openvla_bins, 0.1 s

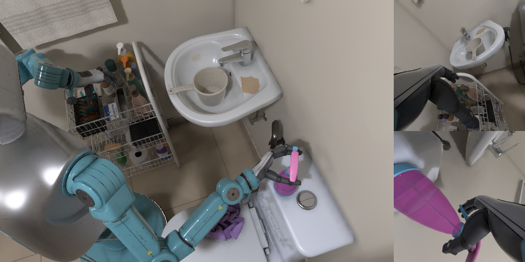R 305 110 944, 98 9 -16, 15 -88 45, 81, tips 14 -3 124, 22 96 125, 4 90 125. L -334 -132 1100, 10 47 88, -68 68 -29, 96, tips 15 12 123, 21 -106 124, 4 -106 125. Camera 1396, -10 -47 -88

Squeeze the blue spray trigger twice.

128 128 128 128 128 128 196 129 129 128 127 126 128 128 128 128 128 128 128 128 128 128 255 128 128 128 128 128 128 128 128 128
